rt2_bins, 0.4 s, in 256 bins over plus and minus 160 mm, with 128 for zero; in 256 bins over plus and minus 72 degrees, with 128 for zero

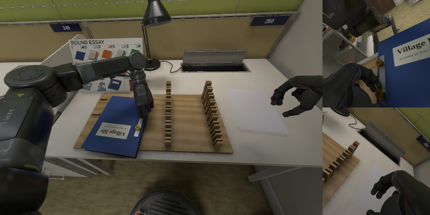R 466 -281 215, 0 0 -100, 99 17 0, 30, tips 15 25 124, 24 69 125, 7 69 126, -10 40 66, -21 39 59. L 476 195 63, 0 0 -100, 89 45 -1, 26, tips 15 -26 125, 24 -67 125, 6 -68 126, -10 -40 66, -22 -40 59. Base. Head 13 40. Camera 165 18 499, 62 17 -76, 22 -98 -4

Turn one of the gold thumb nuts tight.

0 128 128 128 128 128 128 176 128 128 128 128 128 128 128 128 128 128 128 128 128 128 128 128 129 127 129 128 194 185 128 128 128 128 128 128 128 128 128 128 128 128 128 128 128 128 128 128 128 128
